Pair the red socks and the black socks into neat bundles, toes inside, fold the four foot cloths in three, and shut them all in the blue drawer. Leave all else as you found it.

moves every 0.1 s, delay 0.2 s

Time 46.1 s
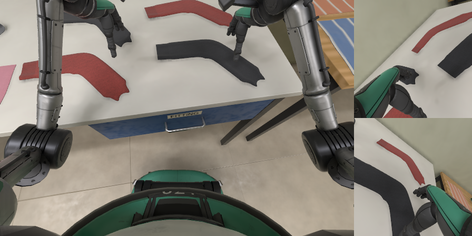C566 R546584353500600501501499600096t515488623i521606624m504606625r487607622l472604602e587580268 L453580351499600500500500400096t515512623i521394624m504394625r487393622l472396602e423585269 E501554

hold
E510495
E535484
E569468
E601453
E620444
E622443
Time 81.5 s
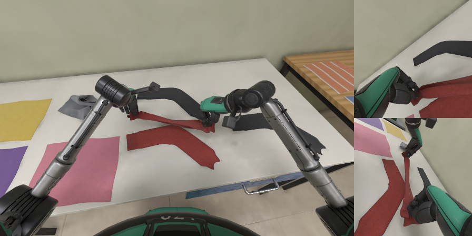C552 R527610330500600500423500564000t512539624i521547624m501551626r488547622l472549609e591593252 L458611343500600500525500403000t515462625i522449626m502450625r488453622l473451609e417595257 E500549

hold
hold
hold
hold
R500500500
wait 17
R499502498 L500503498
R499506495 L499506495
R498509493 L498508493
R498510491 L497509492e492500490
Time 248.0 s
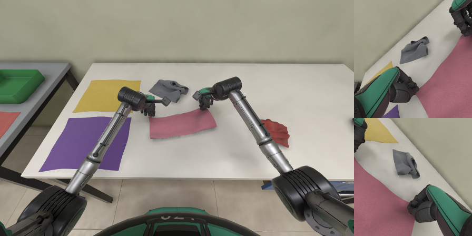C552 R531629366501600496469504595000t515545623i522549625m503550626r487547621l473549610e573593268 L471629354500600497494497400000t514451622i523451625m504449626r487450622l473447609e432599257 E500549

Lt503496499i498504498
Lt503492497i498506497m500504498
Lt504487494i498510496m501505497
Lt505480490i498514494m501507496
Lt505479489i499516493m501508495
Lt506478489
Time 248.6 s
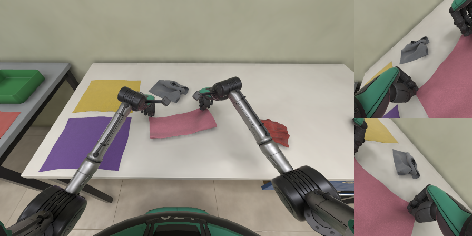C552 R531629366501600496469504595000t515545623i522549625m503550626r487547621l473549610e573593268 L471629354500600497494497400000t513452622i521448626m504449626r487449622l473447610e432599257 E500549

Lt507477488i502517492m501510495
Li503518492
Lt508476487
hold
hold
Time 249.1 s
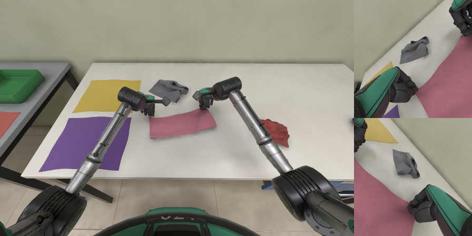C552 R531629366501600496469504595000t515545623i522549625m503550626r487547621l473549610e573593268 L471629354500600497494497400000t512450622i520450625m503447626r487449622l473447610e432599257 E500549

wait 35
R500497500 L500500500499500500500t506481490i499513494m501508495r500498500l499499500
R500495499 L501499501t505498498i500500499m501498498r500491500l500494500
R501493498 L501499501498500500500t504518503i501487501m500490500r500487500l498487500
R501493497 L501499501498500500500t504524503i501485501m500488500r500485500l500484500
R501491497 L501499502498500501500t503523503i501487501m500491500
R500491496 L502498502497500501500i501491500m501492500r500494500l501494499
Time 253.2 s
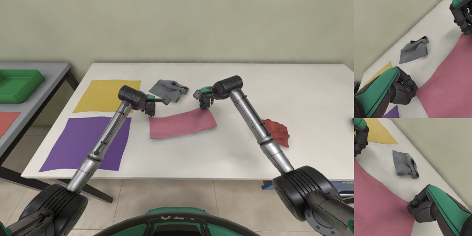C552 R531626365501600496469504595000t515545623i522549625m503550626r487547621l473549610e573593268 L471629354500600494494494400010t514464624i520439626m503438626r487436622l471434610e433599259 E500549

R500490496 L502498502497500500500e499496509
R501490495 L501499502497500500500m500497500l500499500e495495510
R501490495 L501498503497500500500e495494510
R501491494 L502498503497500500500e497494510
R501491493 L502498502497500500500
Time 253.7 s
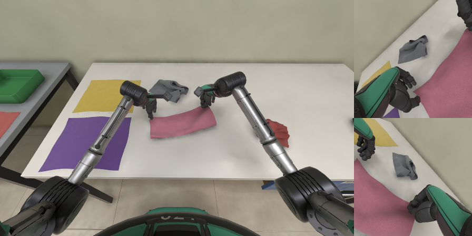C552 R532621363501600496469504595000t515545623i522549625m503550626r487547621l473549610e575593267 L472629355499599489494489401030t515475624i521431626m504431626r487430622l472428609e432596263 E500549

R501492492 L502499502497500500500
R501491492 L502498502496500500500
R501492492 L502498502496500500500
R500492491 L502498503497501500500e501495509
R500494490 L502499503497500501500e497494509
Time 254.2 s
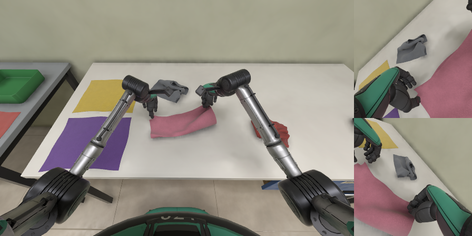C552 R532617359501600497469503595000t515545623i522549625m503550626r487547621l473549610e576594266 L473628356499598483494483402030t515475624i521430626m504431626r487430622l472428609e433594268 E500549

R501494491 L501499502497500501500e496493509
R501494492 L501499502e497494508
R501495492 L501498502498500500500e499495506
R500496492 L501499501498500500500
R500497493 L501499501498500500500
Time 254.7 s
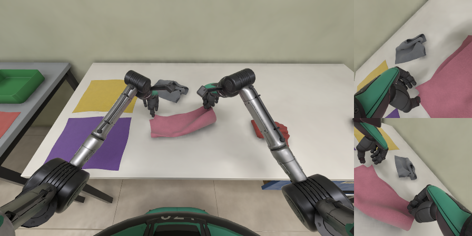C552 R533614354501600496469504595000t515545623i522549625m503550626r487547621l473549610e578594263 L474628357498597477494477403030t515475624i521430626m504431626r487430622l472428609e432591272 E500549

R500498494 L501499501
R501498497 L501499501499500500500
hold
hold
hold
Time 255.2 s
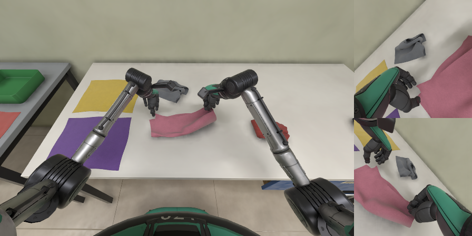C552 R533613352501600496469504595000t515545623i522549625m503550626r487547621l473549610e579595262 L474627358498597476494476403030t515475624i521430626m504431626r487430622l472428609e433590273 E500549

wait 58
L501500501
L502501503499500500500
L503502505499501500500
L502502505499501500500e499494508
L502503505498501500500e497492509
L502504506e498492509
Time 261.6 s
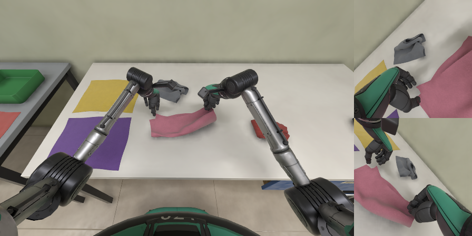C552 R533613352501600496469504595000t515545623i522549625m503551626r487547621l473549610e579595262 L475628359498597475493474404030t515475624i521430626m504431626r487430622l472428609e434589275 E500549

L503504506498501500500
L503504505498501500500
L503505503498501500500
L502506502498501500500e500495506
L502506502e497495505
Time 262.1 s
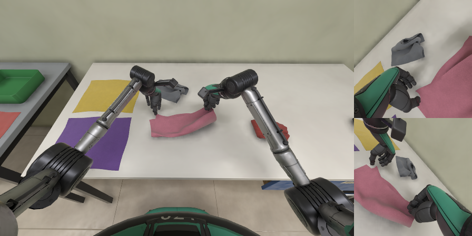C552 R533613352501600496469504595000t515545623i522549625m503551626r487547621l473549610e579595262 L476631362498596471492471405030t515475624i521430626m504431626r487430622l472428609e435586279 E500549

L501507501e497497503
L501508500500500500500e499499501
L501507499
L501505498
L501503497
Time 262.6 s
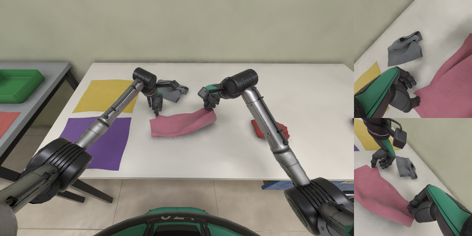C552 R533613352501600496469504595000t515545623i522549625m503551626r487547621l473549610e579595262 L477634362497595469491469405030t515475624i521430626m504431626r487430622l472428609e434584281 E500549

L500500496
L500500495
L500500494
L501500495
L500499497
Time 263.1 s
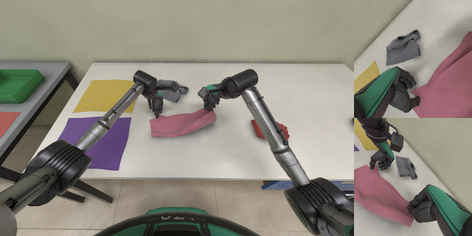C552 R533613352501600496469504595000t515545623i522549625m503551626r487547621l473549610e579595262 L477635360497595469491469405030t515475624i521430626m504431626r487430622l472428609e433586279 E500549

hold
L500500500
hold
hold
hold
hold
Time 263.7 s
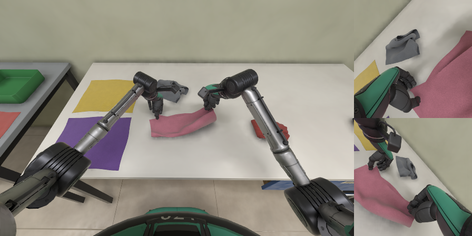C552 R533613352501600496469504595000t515545623i522549625m503551626r487547621l473549610e579595262 L478635359497595469491469405030t515475624i521431626m504431626r487430622l472428609e433586279 E500549

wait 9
Lt500497500i500505500m500504500r500504500l500503500
Lt500495500i500507500m500506500r500505500l500505500
Lt500495500i500507499r500505500l500505500
Lt500496500i500507499m500506499r500505500l500505500
Lt500496500i500506500m500506500r500505500l500505500
Lt500496500m500505500r500506500l500505500
Lt500496500i500505500m500505500r500506500l500506500
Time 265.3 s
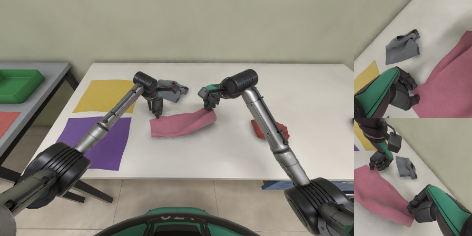C552 R533613352501600496469504595000t515545623i522549625m503551626r487547621l473549610e579595262 L478635359497595469491469405014t515469624i521441625m504440625r487438622l472436609e433586279 E500549

Lt500496500i500506500m500506500r500506500l500506500
Lt500496500i500506500m500505500r500506500l500506500
Lt500496500i500506499m500506500r500506500l500506500
Lt500495500i500506499m500506500r500506500l500506500
Lt500495500m500506500r500505500l500506500
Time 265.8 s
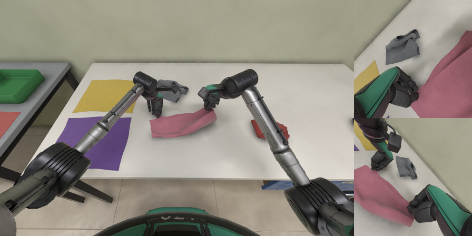C552 R533613352501600496469504595000t515545623i522549625m503551626r487547621l473549610e579595262 L478635359497595469491469405000t515463624i521449626m504448626r487448622l472445609e433586279 E500549

Lt500495500i500503499
Lt500494499
Lt500493499
Lt500493499
Li499501500
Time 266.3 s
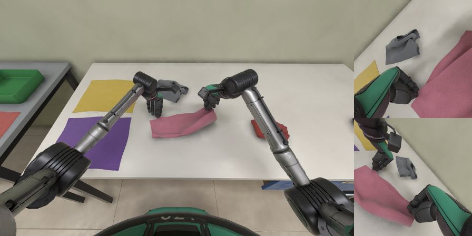C552 R533613352501600496469504595000t515545623i522549625m503551626r487547621l473549610e579595262 L478635359497595469491469405000t515460625i522450625m504453626r487453622l472451609e433586279 E500549

Lt502482493i498509497m501505497
Lt504469484i497518492m501509494
Lt506462477i497524489m502511493
hold
Lt506468480
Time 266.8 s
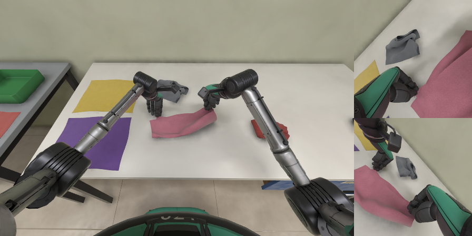C552 R533613352501600496469504595000t515545623i522549625m503551626r487547621l473549610e579595262 L478635359497595469491469405000t514451623i523450626m503455624r487453622l472451609e433586279 E500549

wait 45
L500497500
L500495500
L500493500
L500492499
L500490499
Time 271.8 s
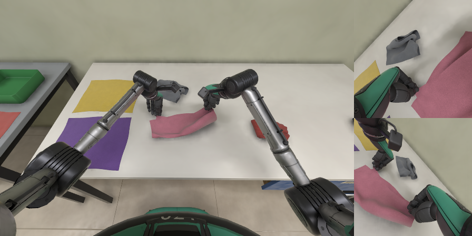C552 R533613352501600496469504595000t515545623i522549625m503551626r487547621l473549610e579595262 L478634359497595469491469405000t513450622i522451625m503455625r487453622l472451609e433586279 E500549

L500491500
L499492500
L499494500
hold
Lt502506502i499498500m501495501r500497500l500496500
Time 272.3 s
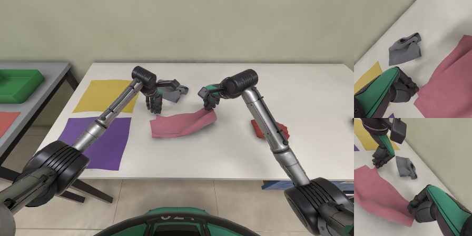C552 R533613352501600496469504595000t515545623i522549625m503551626r487547621l473549610e579595262 L477630359497595469491469405000t513450622i522451625m503455625r487453622l472451609e432585279 E500549

hold
hold
Lt503483492i498515494m501503497
Lt504475487i497520492m501506497
Lt504474486i497520491m501506496
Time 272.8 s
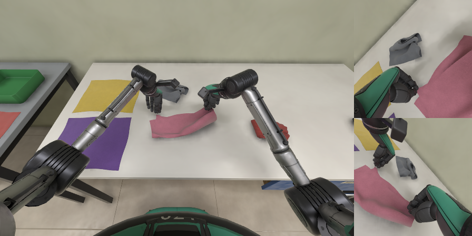C552 R533613352501600496469504595000t515545623i522549625m503551626r487547621l473549610e579595262 L477630359497595469491469405000t515451622i523447626m504452624r487450622l472447609e432585280 E500549

Lt503481490i496515493m501505497
Lt503487494i497512495m500503498
Lt504481491i498516493m500505498
Lt504480490i498518492m501506497
Lt504485493i499516494m501505498
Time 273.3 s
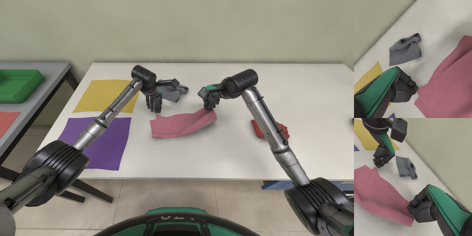C552 R533613352501600496469504595000t515545623i522549625m503551626r487547621l473549610e579595262 L477630359497595469491469405000t514449622i521447626m503451624r487450622l472447609e432585280 E500549

Lt503488494i498514495m501504498
Lt502490495i495510496
Lt502496498i498508497m500502499
Lt503493497i499509496m500502499
Lt503491496i499510496m500502499
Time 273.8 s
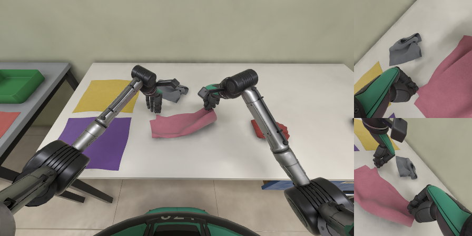C552 R533613352501600496469504595000t515545623i522549625m503551626r487547621l473549610e579595262 L477630359497595469491469405000t514450622i522449626m504451624r487450622l472447609e432585280 E500549

Lt502499500i499505498m501500500
Lt502500500i498504498
hold
Lt502497499
Lt503489495i498509496m500502498
Lt503487494i498511495m500503498
Lt504484493i498513495m500504498
Lt504483492i499513494
Lt504486494i499511495m501504498
Lt504490496i499508496m501503498
Lt503498499i499504498m501501499
Lt505481490i498515493m501506497
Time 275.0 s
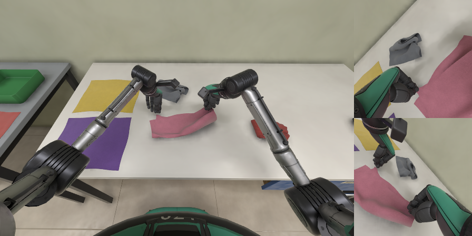C552 R533613352501600496469504595000t515545623i522549625m503551626r487547621l473549610e579595262 L477630359497595469491469405000t513450622i521449626m503451625r487450622l472447609e432585280 E500549

Lt506475486i497520491m501508496
Lt506473484i497520490m501509495
Lt505479489i497516493m501507497
Lt504485492i497513494m502506497
Lt504486493i497512495
Lt504486493m501506497
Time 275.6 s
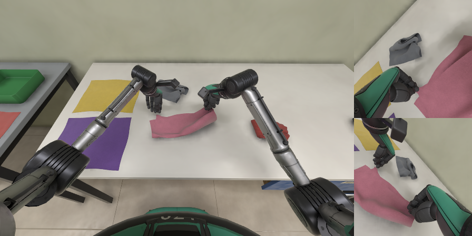C552 R533613352501600496469504595000t515545623i522549625m503551626r487547621l473549610e579595262 L477630359497595469491469405000t513448621i521450625m503450625r487450622l472447609e432585280 E500549

Lt506480489i500515493m501509496
Lt505483491i499513494m501508497
Lt505484492m501507497
Lt505483491
hold
Lt505484492
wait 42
L500499499501498500500i499512495r500499500
L500499499502496500500t504493496i500506497m501502498r500496500l500497500
L499500499503494501500t503510501i501492500m500493499r500489500l499490500
